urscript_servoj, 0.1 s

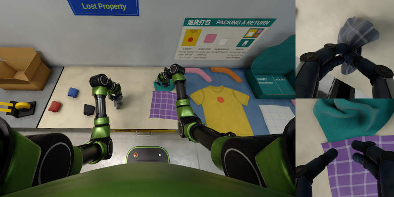R joints -4 20 80 37 -82 99, 637 -116 911, 17 -2 -98, -13 -99 0, 23, tips 0 -20 145, 12 19 147, -12 20 147. L joints 6 4 108 29 -98 114, 504 236 942, -1 16 -99, 40 -91 -15, 0, tips 0 7 144, 12 -5 146, -12 -7 145. Torso joints 708. Base. Head 0 62. Camera 99 0 1694, 47 0 -88, 0 -100 0
servoj([-0.0772, 0.3490, 1.3948, 0.6519, -1.4363, 1.7296]) # right
rq_move(209) # right
set_thumb([0.000, -0.020, 0.145]) # right
set_index([0.012, 0.019, 0.147]) # right
set_middle([-0.012, 0.020, 0.147]) # right
servoj([0.1073, 0.0748, 1.8881, 0.5064, -1.7123, 1.9866]) # left
rq_move(255) # left
set_thumb([0.000, 0.007, 0.144]) # left
set_index([0.012, -0.005, 0.146]) # left
set_middle([-0.012, -0.007, 0.145]) # left
set_torso([0.708])
set_base([0.000, 0.000, 0.0000])
set_head([0.0001, 1.0835])

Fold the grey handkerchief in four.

rq_move(208) # right
set_middle([-0.012, 0.020, 0.146]) # right
servoj([0.1615, 0.0698, 1.8947, 0.4963, -1.7694, 1.8775]) # left
set_thumb([0.000, -0.020, 0.127]) # left
set_index([0.012, 0.018, 0.133]) # left
set_middle([-0.012, 0.015, 0.133]) # left
set_head([0.0028, 1.0831])
